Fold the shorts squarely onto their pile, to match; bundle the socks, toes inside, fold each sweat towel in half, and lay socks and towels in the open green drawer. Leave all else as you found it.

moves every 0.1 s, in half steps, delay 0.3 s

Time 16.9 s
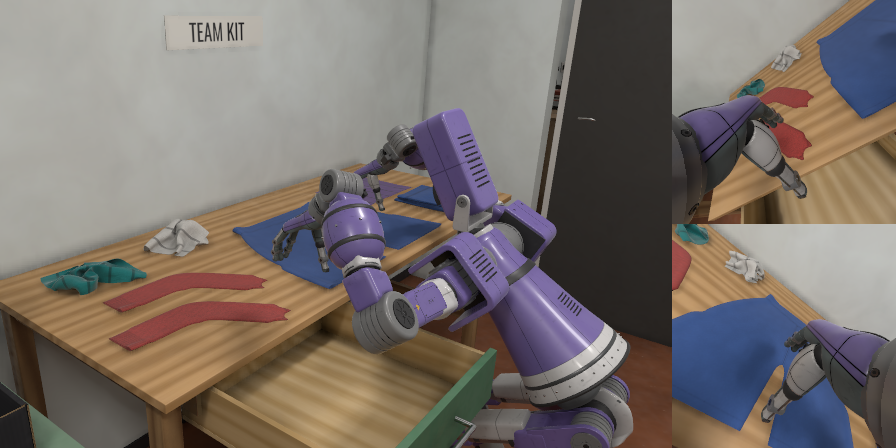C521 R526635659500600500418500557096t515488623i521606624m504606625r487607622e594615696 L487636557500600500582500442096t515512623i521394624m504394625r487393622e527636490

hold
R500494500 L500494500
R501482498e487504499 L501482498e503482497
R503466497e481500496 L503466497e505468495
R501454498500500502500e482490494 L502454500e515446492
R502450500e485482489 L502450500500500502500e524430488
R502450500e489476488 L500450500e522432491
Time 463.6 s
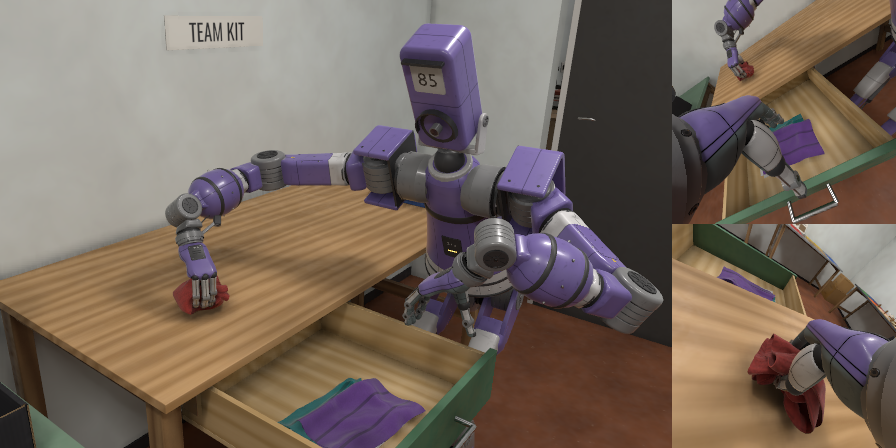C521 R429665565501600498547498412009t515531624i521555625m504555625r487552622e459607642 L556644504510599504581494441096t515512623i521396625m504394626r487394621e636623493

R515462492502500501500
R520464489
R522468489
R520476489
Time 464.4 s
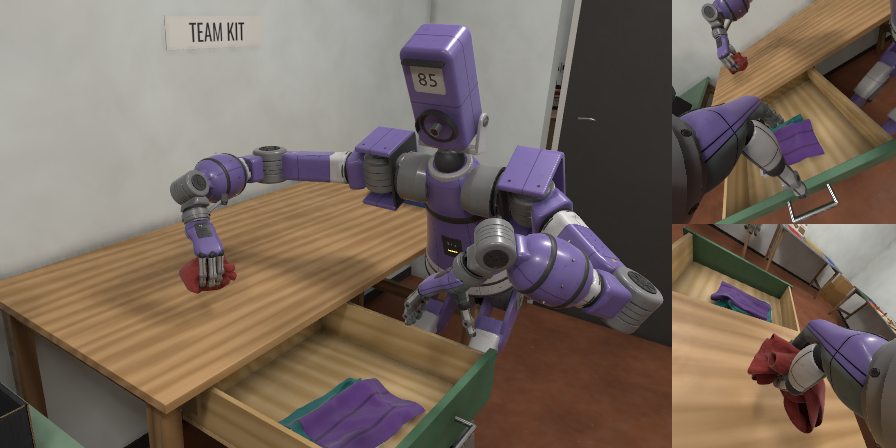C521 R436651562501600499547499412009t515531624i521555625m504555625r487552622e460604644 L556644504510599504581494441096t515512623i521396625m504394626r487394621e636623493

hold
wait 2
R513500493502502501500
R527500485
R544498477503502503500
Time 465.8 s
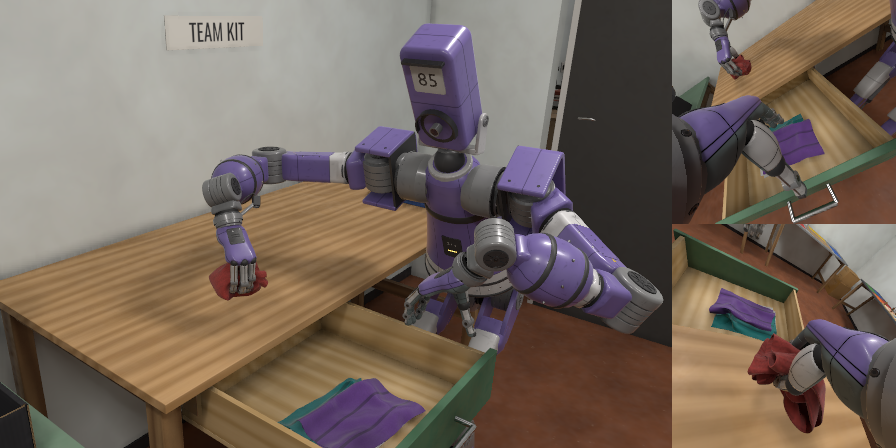C521 R457652552498600506544506410009t515531624i521555625m504555625r487552622e459604642 L556644504510599504581494441096t515512623i521396625m504394626r487394621e636624493

R565504479504504501500e494504475
R565508479507504503500t502514497
R563510481507506503500t502514496i499493497
R564514483505506503500i499492497m500496499r501497499
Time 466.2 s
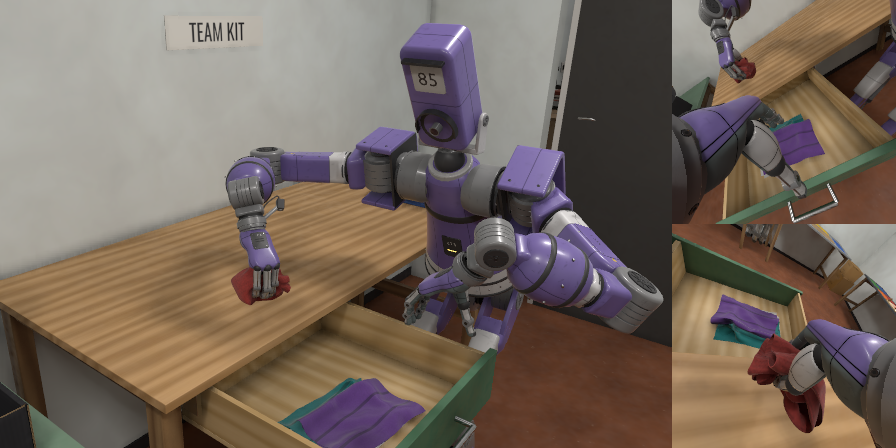C521 R470652548496600509541510409009t515531624i521555625m504555625r487552622e458604638 L556644504510599504581494441096t515512623i521396625m504394626r487394621e636623493

R564518485505506503500m500495499
R565520487507506503500t502514496
R561522490506506501500
R560526494504506501500t502515496
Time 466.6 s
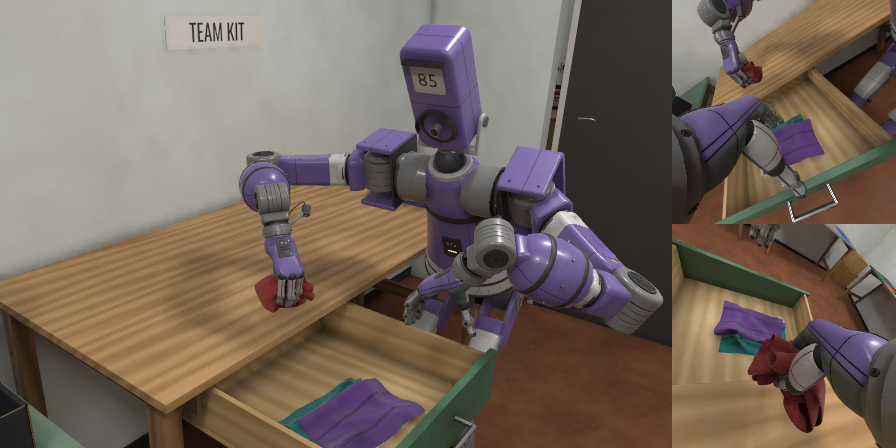C521 R483655544494599514537515408008t515531624i521554625m504555625r487552622e457606631 L556644504510599504581494441096t515512623i521396625m504394626r487394621e636624493

R559530499505506503500
R555534506507506503500r500497499e499512469
R554540512504506501500e502516475
R547544516502506501500e503522485
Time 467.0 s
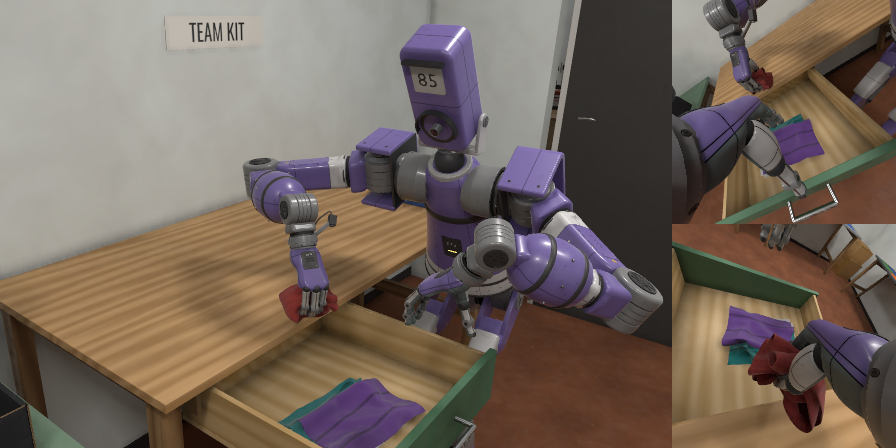C521 R496660543493598518533519408008t514531624i521554625m503554626r487551622e456609623 L556644504510599504581494441096t515512623i521396625m504394626r487394621e636624493

R543548519502506500500e504526489
R538550522502506500500
R536550522500506500500
R534552525500506500500
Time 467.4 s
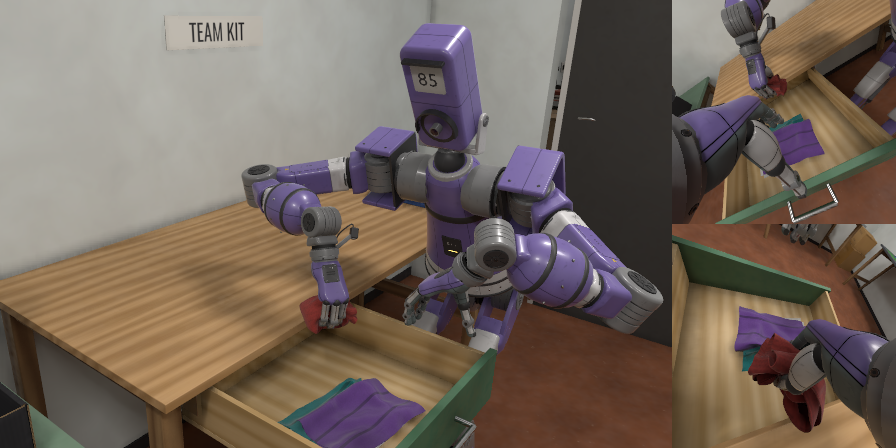C521 R506669547494598521529522407008t514531624i521554625m503554626r487551622e457613618 L556644504510599504581494441096t515512623i521396625m504394626r487394621e636624493

R533554527502506500500
R529552528502506501500
R528550531500506502500
R528550533500506500500
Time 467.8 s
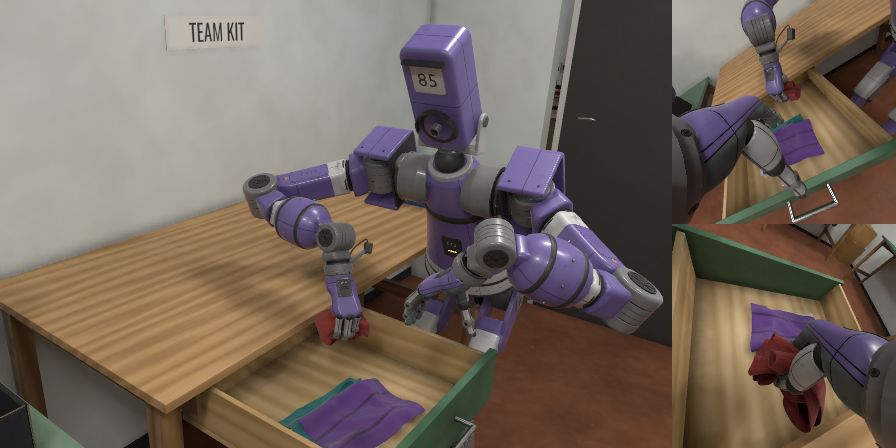C521 R514680552495597522525523406008t514531624i521554625m503554626r487551622e458620618 L556644504510599504581494441096t515512623i521396625m504394626r487394621e636624493

R526552533500508500500
R522542526
R515530519500504500500e506514507
R509516510
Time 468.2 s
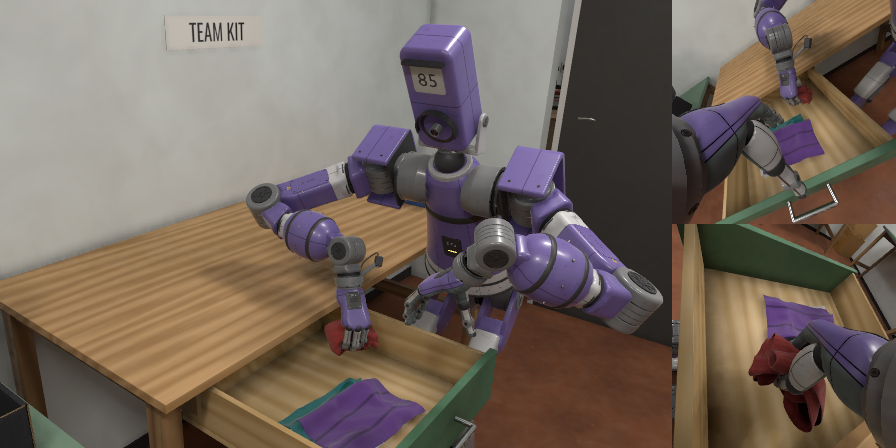C521 R520692559495597523519523405008t514531624i521554625m503554626r487551622e461628620 L556644504510599504581494441096t515512623i521396625m504394626r487394621e636624493

hold
R500500500
hold
hold
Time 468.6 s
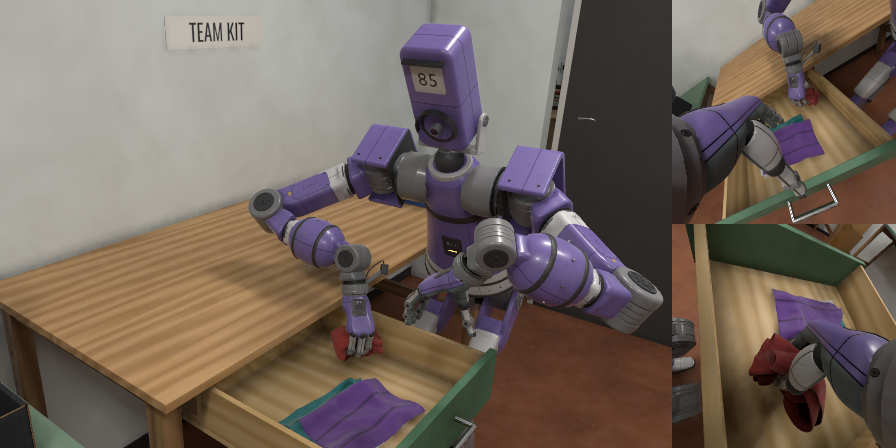C521 R522695561496597523518523405008t514531624i521554625m503554626r487551622e462630621 L556644504510599504581494441096t515512623i521396625m504394626r487394621e636623493

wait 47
R500504502
R500508502498500500500
R501512504
R501516504498500499500
R501520506498500499500
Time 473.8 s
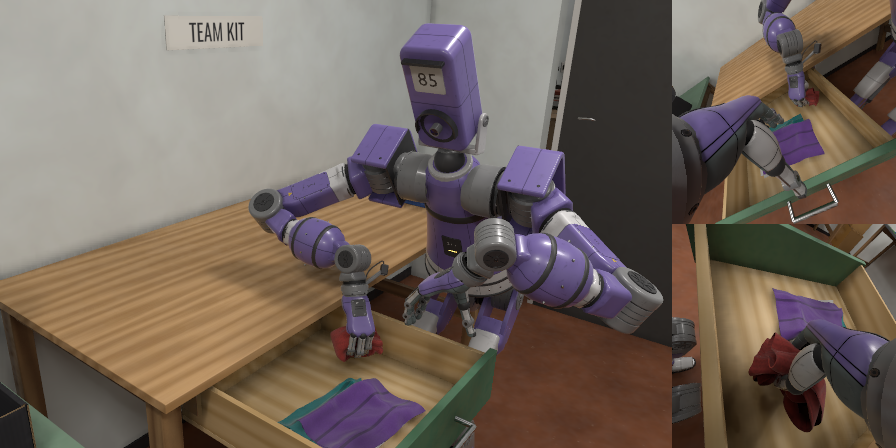C521 R522696561495597523518523404008t514531624i521554625m503554626r487551622e462630621 L556644504510599504581494441096t515512623i521396625m504394626r487394621e636623493

R501520506496500499500
R503518505
R501518506498500500500
R501514504498500500500
